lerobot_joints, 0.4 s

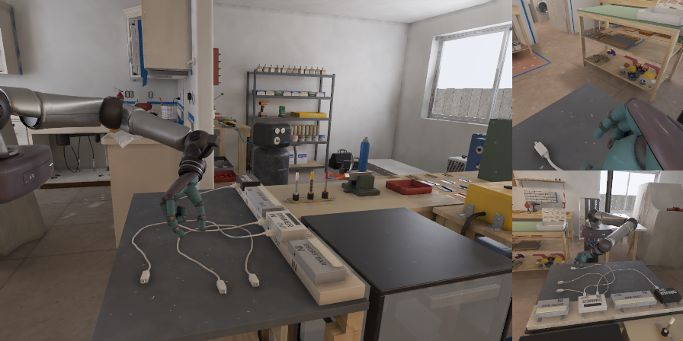R joints -49 94 -79 94 -135 -67 -45, 492 -152 93, 28 -52 -81, -89 -46 -1, 22, tips 15 21 124, 15 73 125, 6 43 74, -10 41 66, -21 39 60. Torso joints 786. Base. Camera 449 -810 394, 27 93 -25, 96 -27 3
{"j1.pos": -48.9, "j2.pos": 94.0, "j3.pos": -79.2, "j4.pos": 94.0, "j5.pos": -135.0, "j6.pos": -67.1, "j7.pos": -45.5, "grip.pos": 23, "thumb_x.pos": 15.4, "thumb_y.pos": 21.0, "thumb_z.pos": 124.3, "index_x.pos": 15.3, "index_y.pos": 72.6, "index_z.pos": 125.3, "middle_x.pos": 6.3, "middle_y.pos": 43.2, "middle_z.pos": 74.1, "ring_x.pos": -9.8, "ring_y.pos": 40.6, "ring_z.pos": 66.3, "little_x.pos": -21.0, "little_y.pos": 38.9, "little_z.pos": 59.8, "t1.pos": 786.5, "forward.pos": 0.0, "left.pos": 0.0, "turn_left.pos": 0.0}

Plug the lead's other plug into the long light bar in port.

{"j1.pos": -39.7, "j2.pos": 96.2, "j3.pos": -76.1, "j4.pos": 91.8, "j5.pos": -132.2, "j6.pos": -84.0, "j7.pos": -27.5, "grip.pos": 23, "thumb_x.pos": 15.4, "thumb_y.pos": 21.1, "thumb_z.pos": 124.3, "index_x.pos": 14.8, "index_y.pos": 73.0, "index_z.pos": 124.9, "middle_x.pos": 6.3, "middle_y.pos": 43.3, "middle_z.pos": 74.3, "ring_x.pos": -9.8, "ring_y.pos": 40.6, "ring_z.pos": 66.4, "little_x.pos": -21.5, "little_y.pos": 39.1, "little_z.pos": 59.1, "t1.pos": 786.5, "forward.pos": -0.1, "left.pos": 0.0, "turn_left.pos": 0.0}
